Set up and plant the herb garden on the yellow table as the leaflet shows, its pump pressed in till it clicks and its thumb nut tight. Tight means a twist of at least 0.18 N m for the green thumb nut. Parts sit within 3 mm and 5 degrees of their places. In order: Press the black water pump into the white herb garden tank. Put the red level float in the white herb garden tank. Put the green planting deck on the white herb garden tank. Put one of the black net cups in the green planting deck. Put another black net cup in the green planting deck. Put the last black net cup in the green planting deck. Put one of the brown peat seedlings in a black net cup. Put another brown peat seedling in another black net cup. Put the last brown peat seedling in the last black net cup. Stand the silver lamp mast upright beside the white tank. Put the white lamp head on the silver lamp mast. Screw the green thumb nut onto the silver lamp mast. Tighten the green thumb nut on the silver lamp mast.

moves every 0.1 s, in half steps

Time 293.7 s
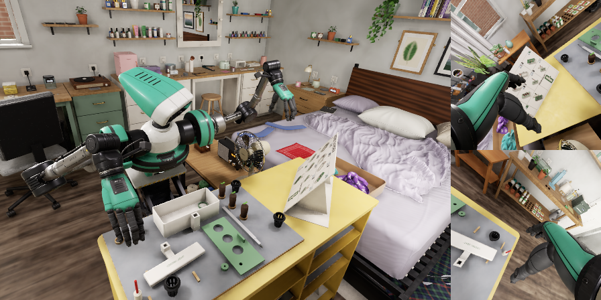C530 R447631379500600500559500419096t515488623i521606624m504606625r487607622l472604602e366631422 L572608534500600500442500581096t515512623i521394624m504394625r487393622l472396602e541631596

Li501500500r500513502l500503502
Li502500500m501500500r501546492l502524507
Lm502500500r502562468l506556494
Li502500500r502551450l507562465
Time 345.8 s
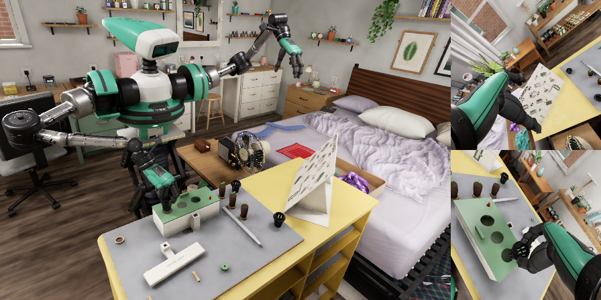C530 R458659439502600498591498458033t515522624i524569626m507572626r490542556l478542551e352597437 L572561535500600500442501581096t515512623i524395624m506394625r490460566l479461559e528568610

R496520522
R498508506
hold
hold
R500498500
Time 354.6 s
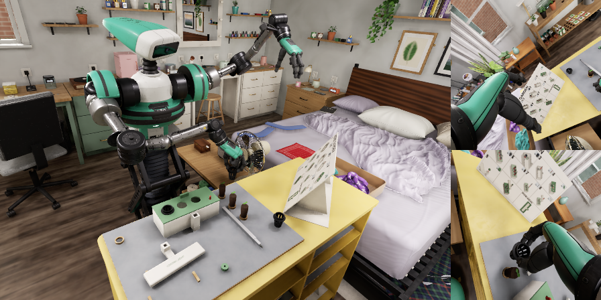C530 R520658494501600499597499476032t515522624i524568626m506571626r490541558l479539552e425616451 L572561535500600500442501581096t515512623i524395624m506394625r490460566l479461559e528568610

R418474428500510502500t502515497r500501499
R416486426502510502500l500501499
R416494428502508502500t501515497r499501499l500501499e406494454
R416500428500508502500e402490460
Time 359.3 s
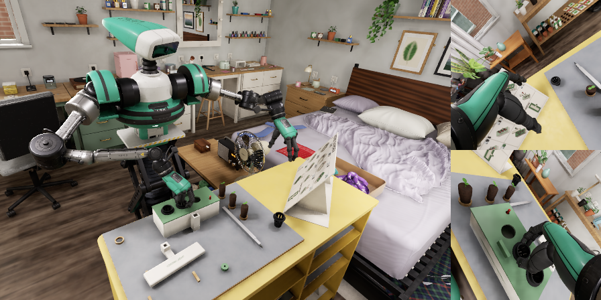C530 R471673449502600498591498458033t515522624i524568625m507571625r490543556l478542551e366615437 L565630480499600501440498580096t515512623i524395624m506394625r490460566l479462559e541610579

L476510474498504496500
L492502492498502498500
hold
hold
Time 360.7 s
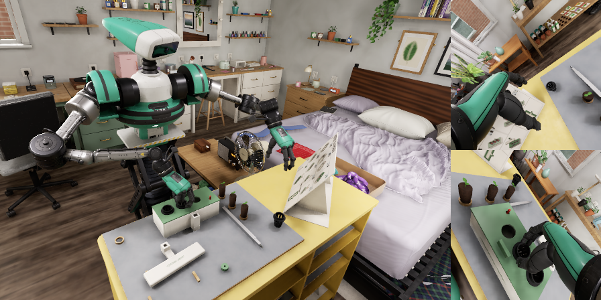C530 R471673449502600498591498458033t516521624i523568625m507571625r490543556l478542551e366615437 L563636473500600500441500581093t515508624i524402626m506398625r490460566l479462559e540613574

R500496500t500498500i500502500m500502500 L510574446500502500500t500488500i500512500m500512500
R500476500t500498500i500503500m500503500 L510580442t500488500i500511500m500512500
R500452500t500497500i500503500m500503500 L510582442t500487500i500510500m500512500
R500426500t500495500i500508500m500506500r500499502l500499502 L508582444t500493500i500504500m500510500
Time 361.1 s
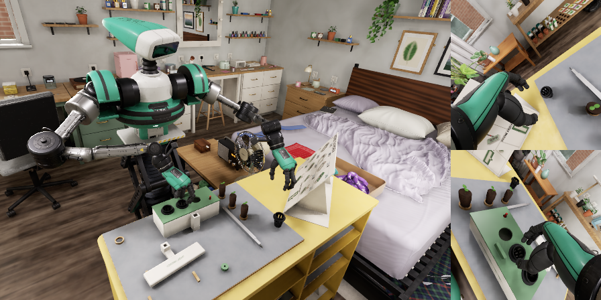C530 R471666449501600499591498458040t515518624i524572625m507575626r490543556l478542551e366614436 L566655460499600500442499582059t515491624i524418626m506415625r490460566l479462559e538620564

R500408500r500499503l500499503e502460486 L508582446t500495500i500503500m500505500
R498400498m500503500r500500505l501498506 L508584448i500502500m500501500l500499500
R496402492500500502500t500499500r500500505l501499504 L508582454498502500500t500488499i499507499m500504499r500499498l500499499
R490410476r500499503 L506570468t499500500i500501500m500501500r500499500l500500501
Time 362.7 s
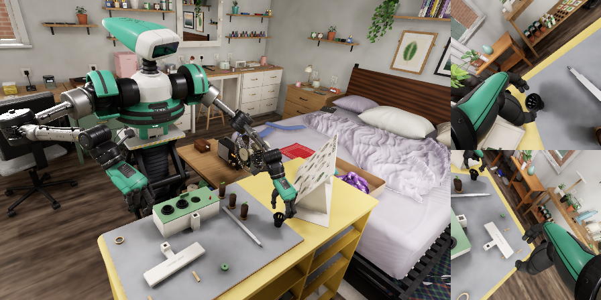C530 R447630396501600499591499458048t515515624i524578625m507578625r490540566l479539560e348595439 L568678448500600500443500582051t515486624i523420625m507420625r490460566l479461560e531628550

R478500450
R488500474
hold
L500500502
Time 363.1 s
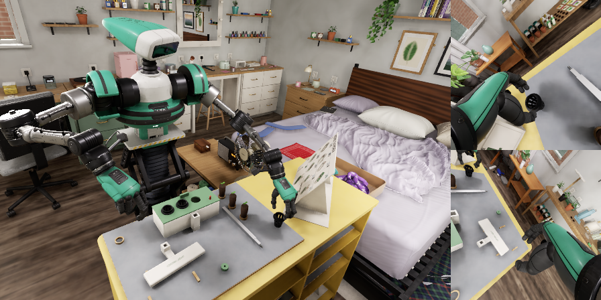C530 R444630389501600499591499458048t515515624i524578625m507578625r490540566l479539560e349595438 L568678448500600500443500582051t515486624i523420625m507420625r490460566l479461560e531628550

hold
L500502500
L502508500
L502514502500498498500t500497500i500502500m500502500
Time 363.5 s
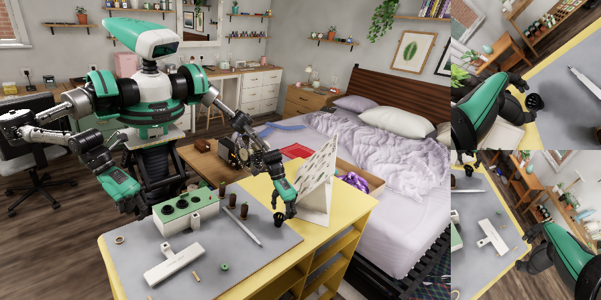C530 R444630389501600499591499458048t515515624i524578625m507578625r490540566l479539560e348595438 L568679448500600500443500582051t515486624i523420625m507420625r490460566l479461560e531628550

L500518502t500495500i500505500m500504500
L500518500500500500500t500495500
L500512500t500495500i500505500m500504500
L500506500i500504500m500504500
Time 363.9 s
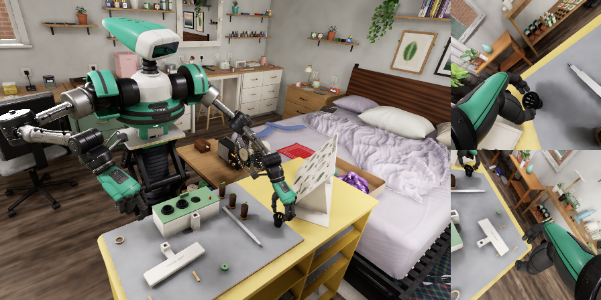C530 R444630389500600499591499458048t515515624i524578625m507578625r490540566l479539560e348595438 L568682448500600499442500582041t515481624i523426625m507424625r490460566l479461560e530629549

Lt500497500i500504500m500504500
Lt500497500i500504500m500504500
L500500502t500497500i500504500m500504500
L500502502t500497500i500504500m500504500
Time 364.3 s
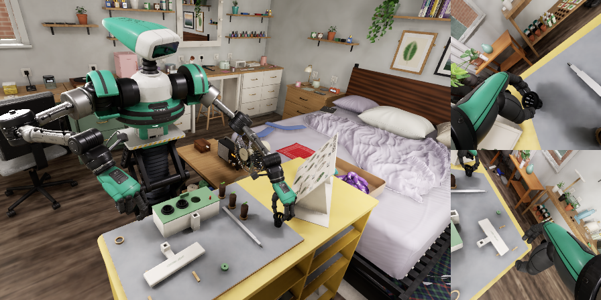C530 R444630389501600499591499458048t515515624i524578625m507578625r490540566l479539560e348595438 L568682448500600499442500582035t515479624i523429625m507429625r490460566l479461560e530629549

Lt500502500i500499500m500504500
Lt500499500i501500500m500499500
Lt500493499i500503499m500501500r500500499l500500499
Lt501487498i499506499m499504499r500500497l500500497
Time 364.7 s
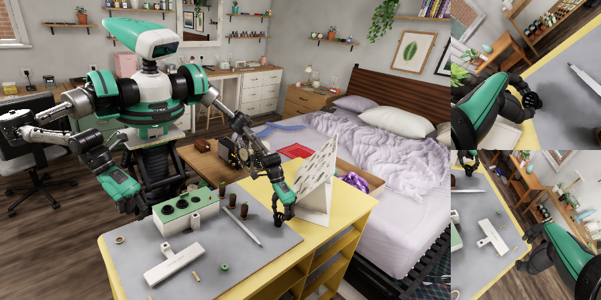C530 R444630389501600499591499458048t515515624i524578625m507578625r490540566l479539560e348595438 L568682448500600499442501582033t515478624i524430625m507430625r490460565l479461559e530629549

Lt501486497i499507498m499506498l501500497
L500500500r500500497
Lt501487497i499508498m500507498r500500497l501499498
Li499508499l501500498
L500494500r500500497l500500498
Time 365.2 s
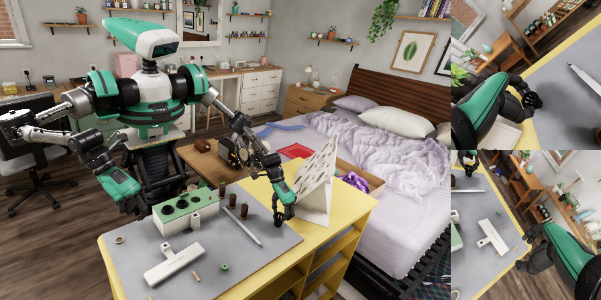C530 R444630389501600499591499458048t515515624i524578625m507578625r490540566l479539560e349595438 L568683448500600500442500582031t515477624i524430625m506431624r490460561l479460555e530629549

L500470500m500506499r500500497l500500498e510486504
L500442500
L496416500r500499497l500499498
L486404502
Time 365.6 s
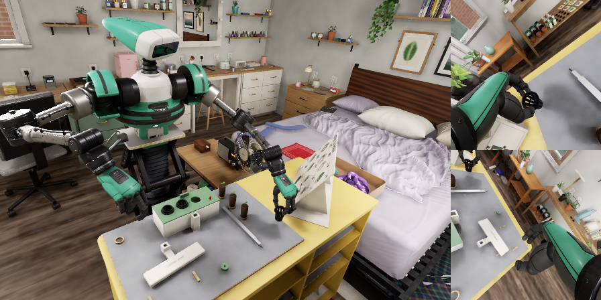C530 R444630389500600499591499458048t515515624i524578625m507578625r490540566l479539560e349595438 L568674448500600500442501582031t515477624i524430625m506431625r490460559l479460554e532625551

L456414506
L426434510r499499499l500499499
L406458514
L396474514
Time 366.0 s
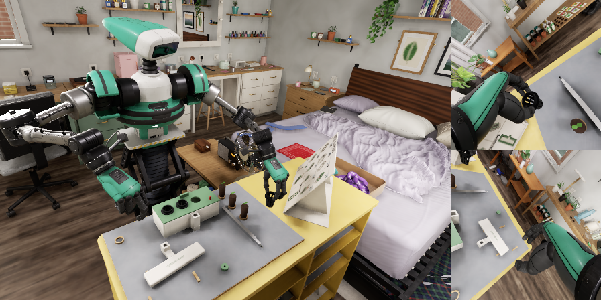C530 R444630389500600499591499458048t515515624i524578625m507578625r490540566l479539560e349595438 L554657450500600499442501582031t515477624i524430625m506431625r490458557l478459552e534624554

L392488514m500506498r500499499l500499499e496510508
L390494514e494512502
L390498516e490516496
L390500516
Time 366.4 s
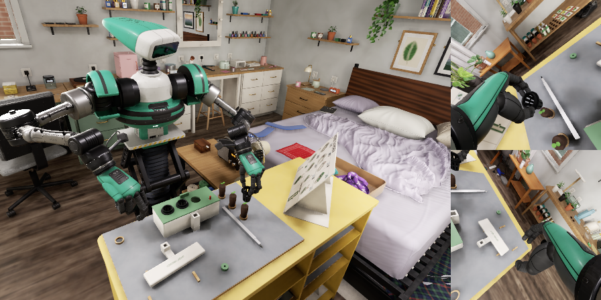C530 R444630389500600499591499458048t515515624i524578625m507578625r490540566l479539560e349595438 L530655453501600499442501582031t515477624i524430625m506431625r490458556l478458551e533627555

L390500514
L390502514
L390504514
L390506514
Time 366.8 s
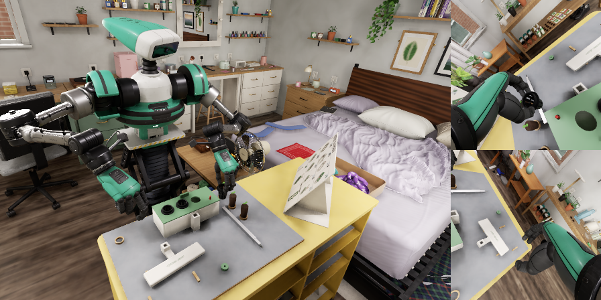C530 R444630389500600499591499458048t515515624i524578625m507578625r490540566l479539560e349595438 L509656456500600500442501582031t515477624i524430625m506431625r490458556l478458551e528632550

L392510514500500500500
L398516514e466522468
L422524512e472518478
L450526508e480516488
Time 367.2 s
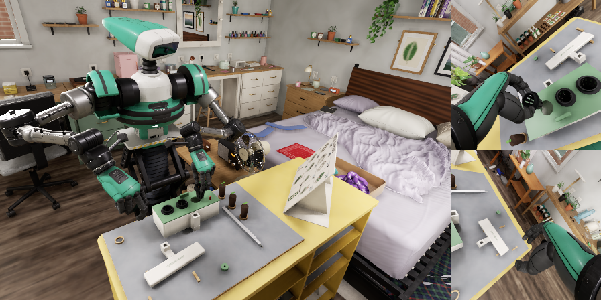C530 R444630389501600499591499458048t515515624i524578625m507578625r490540566l479539560e349595438 L486659459501600499442501582031t515477624i524430625m506431625r490458556l478458551e521637544

L476520504e490510496
hold
L500500500
hold
L500502502
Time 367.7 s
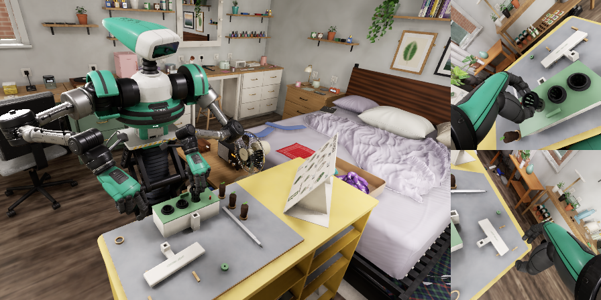C530 R444630389501600499591499458048t515515624i524578625m507578625r490540566l479539560e349595438 L482662459500600500442500582031t515477624i524430625m506431625r490458556l478458551e519638543

L500516502
L502532502
L502542502
L500542502500500502500
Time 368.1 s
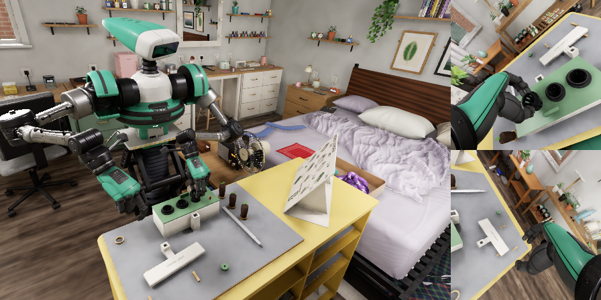C530 R444630389501600499591499458048t515515624i524578625m507578625r490540566l479539560e349595438 L483667459500600500442500582031t515477624i524430625m506431625r490458556l478458551e519640546

L500534500
L500526500500500500500
L500514502
Lt500487497r500499500
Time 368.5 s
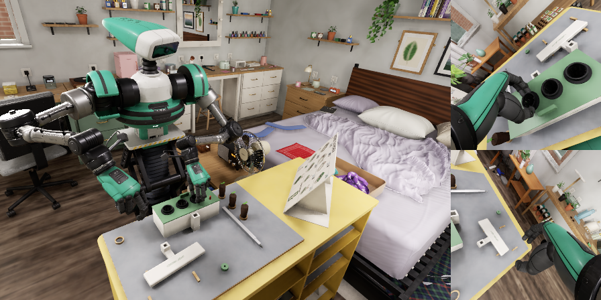C530 R444630389501600499591499458048t515515624i524578625m507578625r490540566l479539560e349595438 L483673459500600500442500582031t515477624i524431625m506431625r490458556l478458551e518641548

hold
hold
Lt500493499i500504499m500503499
L500500500t501500500i500499500m500501500r500501500
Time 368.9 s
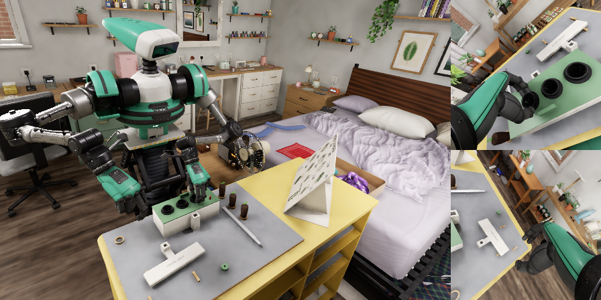C530 R444630389501600499591499458048t515515624i524578625m507578625r490540566l479539560e349595438 L483673460500600500442500582031t514477624i524431625m506431625r490457556l478458551e518641548

Lt501501500m500499500
Lt501501500i500498500m500498500
Lt500501500i500498500m500497500
Lt500502500i500497500m500497500
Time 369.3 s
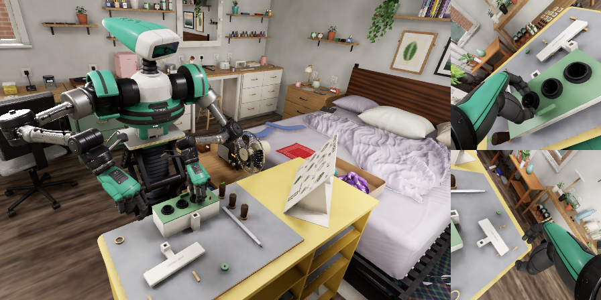C530 R444630389501600499591499458048t515515624i524578625m507578625r490540566l479539560e349595438 L483673460500600500442500582035t515480624i524429625m506429625r490458556l478458551e518641548

Lt500506500i500493500m500492501r500501504l500502503
Lt500505500m500491501l500501503
Lm500491501r500502508l500501503
Lm500496500l501502504
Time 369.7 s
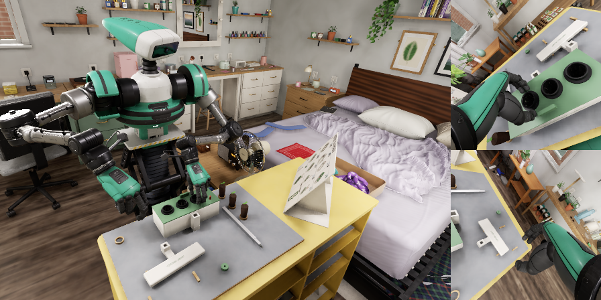C530 R444630389501600499591499458048t515515624i524578625m507578625r490540566l479539560e349595438 L483673460500600500442500582048t515484624i524422625m506420625r490459560l478459554e518641548

Lm500501500
L500498500r500500502l501501503
L500484500r500500502
L500460500l500500502
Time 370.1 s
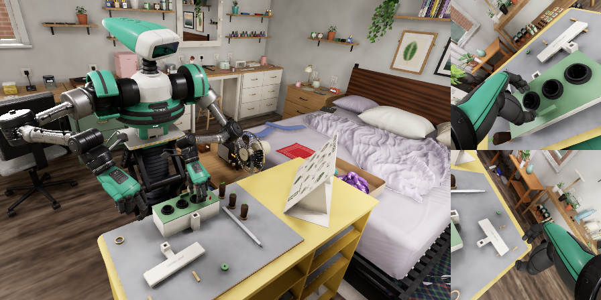C530 R444630389501600499591499458048t515515624i524578625m507578625r490540566l479539560e349595438 L483671460500600500442500582048t515485624i524422625m506421625r490460566l479461557e518641548

L500434500
L498410500l500500502e508476466
R508504512t500503500i500499500m500499500 L502398500e510468458
R520510532t500507499i500497500m500496499r500500499l500500499 L510394500
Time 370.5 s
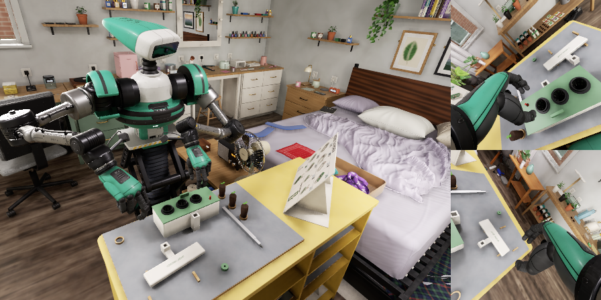C530 R446631391501600499591499458047t515516624i524578625m507578625r490540566l479539560e349595438 L483652460500600500442500582048t515485624i524422625m506421625r490460566l478461560e520636541

R536518554t500502500i500499500m500498500r500500499 L528402500
R550524572t500507499i500496499m500496499 L554416500
R556526582t500498500i501500500m500501500r500500501 L580436500
R558528586i500501500r500500501l500500501 L594456498
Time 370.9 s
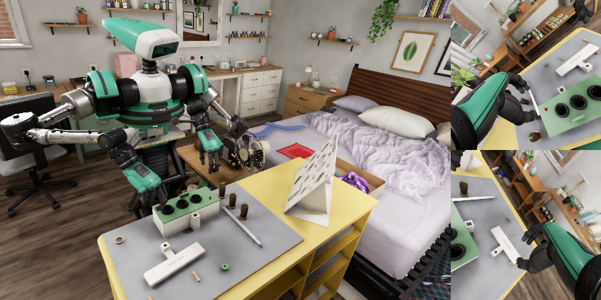C530 R456636407500600499591499458040t515520624i524575625m507575625r490540566l479539559e351598437 L496635459500600500442500582048t515485624i524422625m506421625r490460566l479461560e525630539

R556528586i500501501e530510488 L602472498
R556528584 L606484498
R556528584 L606490498
R556530584 L606496498
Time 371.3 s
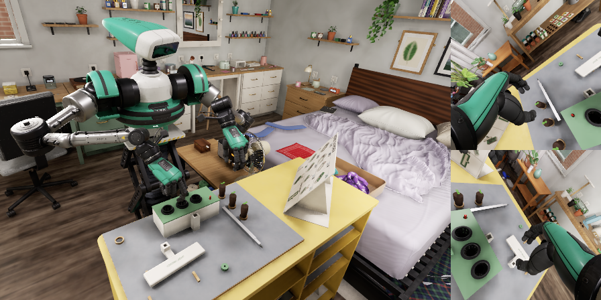C530 R468643425500600499591499458044t515517624i524576626m507577625r490540566l478539560e359601435 L519632459500600500442500582048t515485624i524422625m506421625r490460566l479461560e531626547

R556528584 L606498498e522480538
R556528584 L606500500e520478532
R556528584498498498500 L606498500
R556528584 L606500498
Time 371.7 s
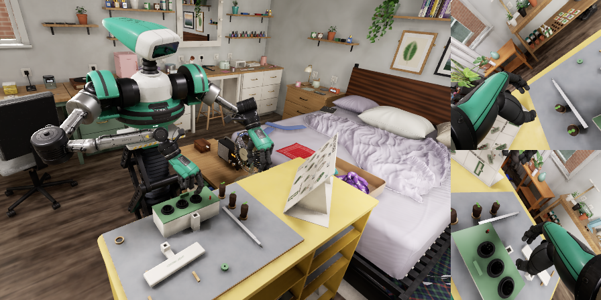C530 R481649444501600499591499458044t515517624i524576626m507577625r490540566l478539560e373607433 L542632459499600500442500582048t515485624i524422625m506421625r490460566l479461560e535622554

R556528584e578524502 L606500498
R556528584e582522506 L606500498
R556528584e582526514 L594500498
R556530584e582528522 L572500500
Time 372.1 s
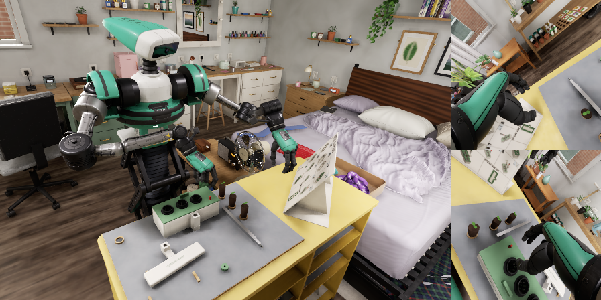C530 R493656462501600499591499458044t515517624i524576626m507577625r490540566l478539560e391613435 L564632459499600500442499582048t515485624i524422625m506421625r490460566l479461560e537618555

R554530584e582528528 L544498500
R554532582e580528532 L518498500
R552536580e576528538
R552538578e572526544
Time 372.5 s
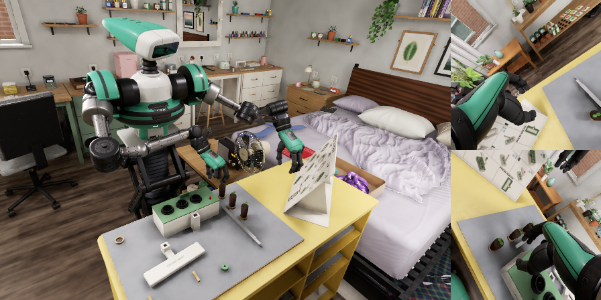C530 R505664480500600499591499458044t515517624i524576626m507577625r490540566l478539560e408619442 L568631459500600500442500582048t515485624i524422625m506421625r490460566l479461560e538617555

R544540566498500498500e558524542
R530542548e536522534 L500500500502500500500
R516532526500500498500e516514520
L498498500
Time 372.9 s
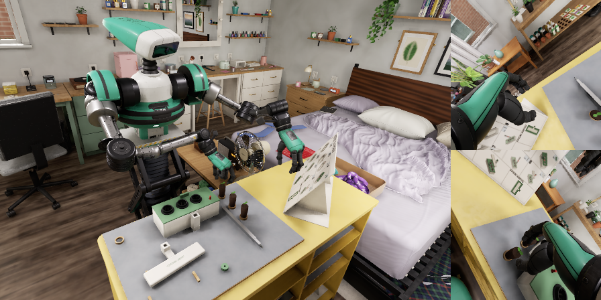C530 R511671489501600499591499458044t515517624i524576626m507577625r490540566l478539560e418623450 L568631459500600500442499582048t515485624i524422625m506421625r490460566l479461560e538617554

hold
hold
R500500500
R500508500
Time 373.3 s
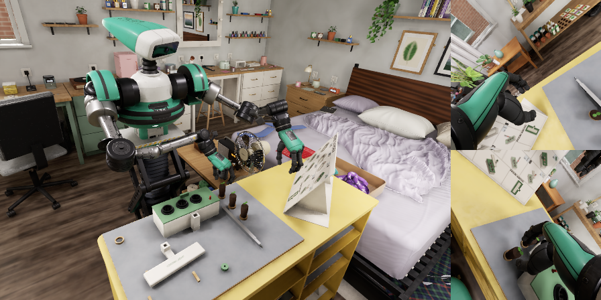C530 R511671489501600499591499458044t515517624i524576626m507577625r490540566l478539560e418623450 L568631459500600500442499582048t515485624i524422625m506421625r490460566l479461560e538617555

R502522498 L500500500
R502532496502500500500t500505500i500494499m500496500
R500536498
R498528500i500494499m500496500
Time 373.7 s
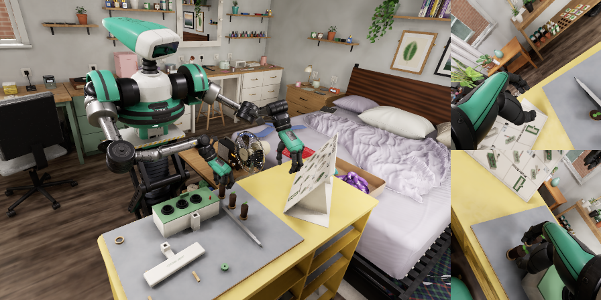C530 R511678489501600500591499458037t515521624i524572625m507574625r490540566l478539560e417626451 L568632459500600500442499582048t515485624i524422625m506421625r490460566l479461560e538617555

R500514500t500504500i500496500m500496500
R500506500m500496500
Rt500503500i500497500m500496500
Rt500503500i500496500m500496500
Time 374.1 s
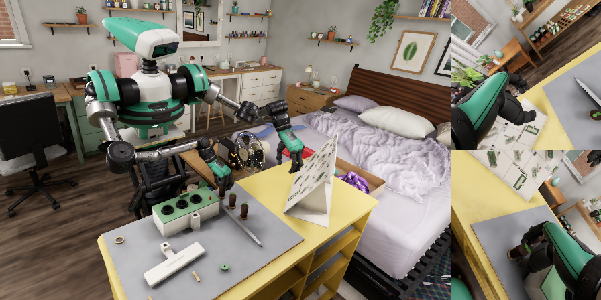C530 R511680488501600500591499458028t515524624i524567625m507569625r490540566l478539560e416627451 L568632459500600500442499582048t515485624i524422625m506421625r490460566l479461560e538617555

R500500500t500503500m500496500
Rt499500500i500496500m500496500
Rt500499500i500502500m500496500
Ri500502500m500495500
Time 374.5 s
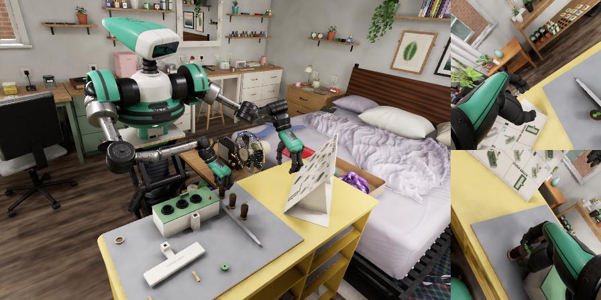C530 R511680488501600500591499458027t515523624i524566625m507565625r490540566l478539560e416627451 L568632459500600500442499582048t515485624i524422625m506421625r490460566l479461560e538617555

Rt500506499i500499500m500499500r500500499l500500499
Rt501511498i499495499m500499499r500500497l501500497
Rt500508498i499496499m500500499
Rt500507499i499496499m499497499r500500497
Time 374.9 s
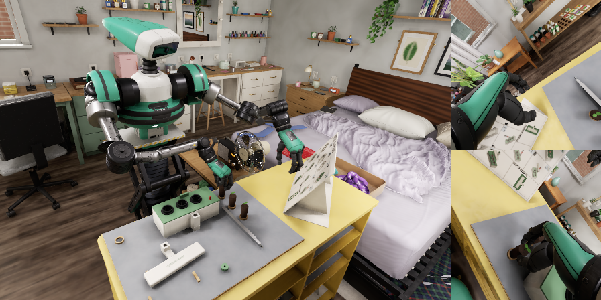C530 R511680488501600500591499458024t515526624i524565625m507566625r490540564l479539558e416627451 L568632459500600500442499582048t515485624i524422625m506421625r490460566l479461560e538617555

Rt500507499m499496499r500500497l501500497
R500498500t500508498i500495499m500495498
R500484500t501509498r500500497
R500460500r500500497l500500498
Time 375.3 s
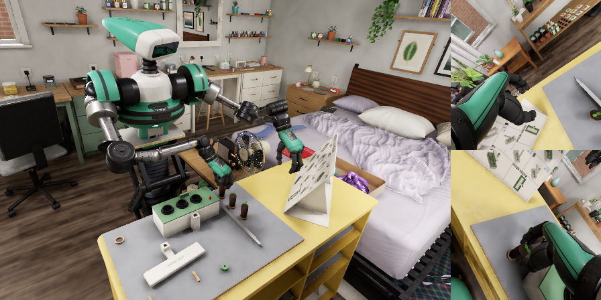C530 R511678489501600500591499458024t515526624i524565625m507565625r490540561l479539555e417626451 L568632459500600500442499582048t515485624i524422625m506421625r490460566l479461560e538617555

R498432500l500500498e510472486
R498408500r500501497l500501498e514462482
R492398492e508460480
R480400480t500511498i499494499m499495499l500501499e492460474
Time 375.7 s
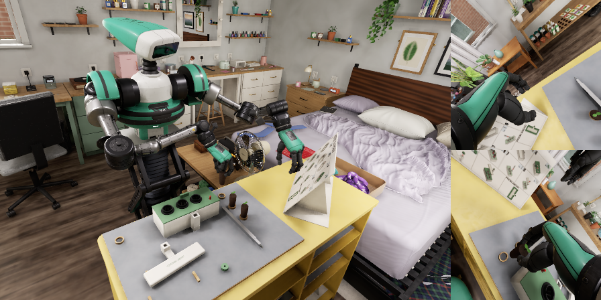C530 R510661488501600500591499458024t515526624i524565625m507565625r491541558l479540553e418619447 L568632459500600500442499582048t515485624i524422625m506421625r490460566l479461560e538617554

R460420460498500502500t501512497m499494498r499501499l500501499
R438450440t501513497
R424476428l500501499
R420492424r500501499l500501499
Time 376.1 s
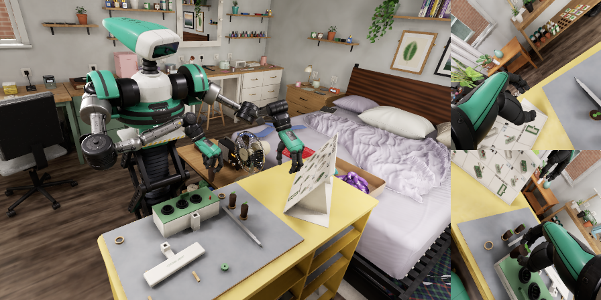C530 R499649476501600499591498458023t515526624i524565626m506565625r490541557l478541552e405614439 L568632459500600500442499582048t515485624i524422625m506421625r490460566l479461560e538617555

R420500424e392488470
R420502424e388482478
R422502424e386482488
R422510426e388482498
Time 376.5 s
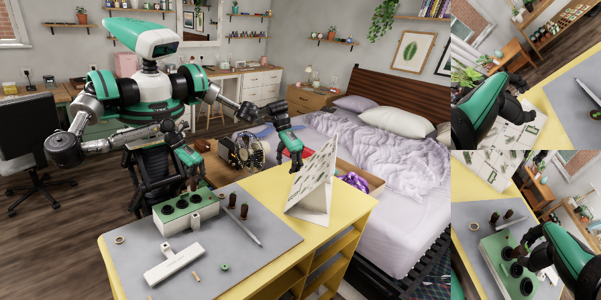C530 R479649457501600498591498458023t515526624i524565626m506565625r490542556l478542551e381611434 L568632459500600500442499582048t515485624i524422625m506421625r490460566l479461560e538617555

R434520438
R456532458
R478530478
R494516492
